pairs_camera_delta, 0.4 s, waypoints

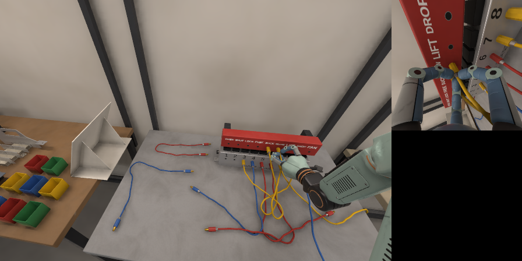R 365 100 700, -9 -36 93, -55 80 26, 8, tips 0 -14 132, 10 6 132, -8 4 132. Base. Camera 1565, 0 -75 -66

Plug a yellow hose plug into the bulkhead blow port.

position x=+0 y=+1 z=-1 rotation rx=-0.1 ry=-0.1 rz=-0.1 grip=+23 thumb thumb_x=+0 thumb_y=-8 thumb_z=+1 index index_x=+11 index_y=+6 index_z=+0 middle middle_x=-12 middle_y=+7 middle_z=+1 | base forward=+0 left=+0 turn_left=+0.0
